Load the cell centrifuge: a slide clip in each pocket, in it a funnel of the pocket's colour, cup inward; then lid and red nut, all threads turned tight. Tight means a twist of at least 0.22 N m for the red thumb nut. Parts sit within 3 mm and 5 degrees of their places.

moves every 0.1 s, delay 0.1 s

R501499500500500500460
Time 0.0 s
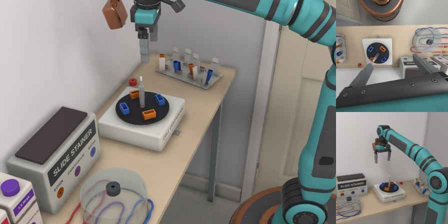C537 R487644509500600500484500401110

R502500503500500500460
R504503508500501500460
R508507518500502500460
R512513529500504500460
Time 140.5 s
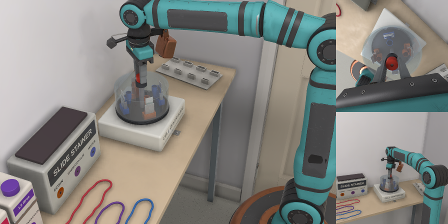C537 R477690544500600500457501590030

hold
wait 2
R501498500501507500500
R501498500501511500500
R501498500501511500500
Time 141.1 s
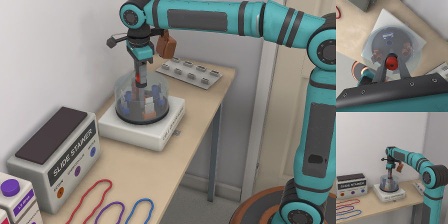C537 R477690544500600500460501592030

hold
hold
hold
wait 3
R502498501
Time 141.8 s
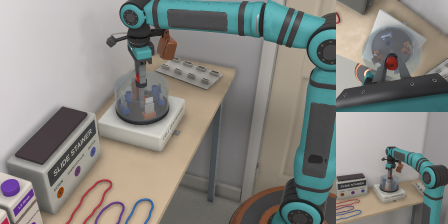C537 R477690544500600500466501594030

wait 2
R502498501501502500515
hold
R501498500
hold
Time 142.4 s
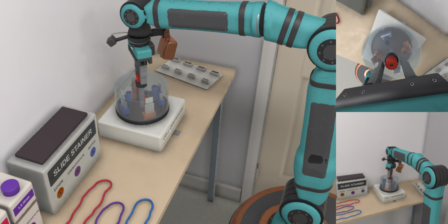C537 R478690544500600500467500594045

R500496499
R501491499
R502480499
R503468499
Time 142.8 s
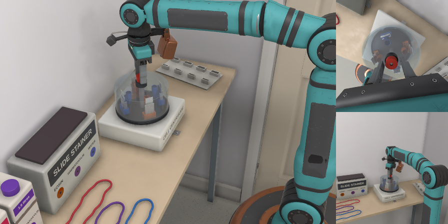C537 R477689544500600500468500595045

R509459496
R521456491
R532461486
R538469484
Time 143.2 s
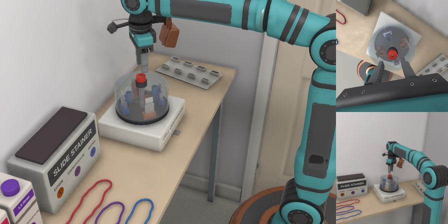C537 R481675543500600500468500595045

R534479485
R526487489
R516492493
hold
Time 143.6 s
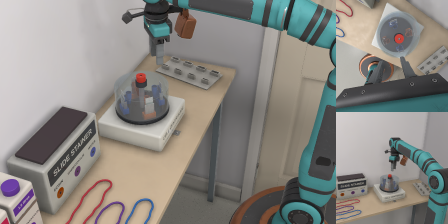C537 R492667538500600500468500595045

hold
hold
hold
hold
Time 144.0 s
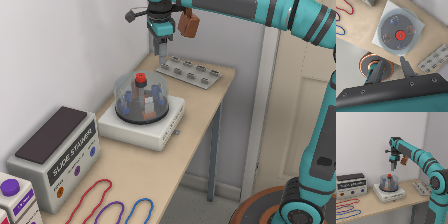C537 R493667538500600500468500595045

hold
R501499499
hold
hold
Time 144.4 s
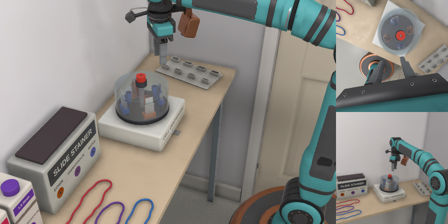C537 R493667538500600500468500595045

hold
hold
hold
hold
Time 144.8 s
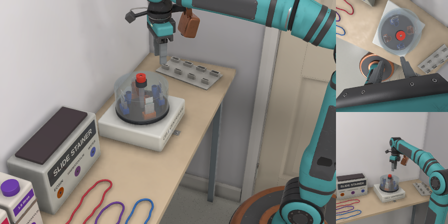C537 R493667538500600500468500595045

done
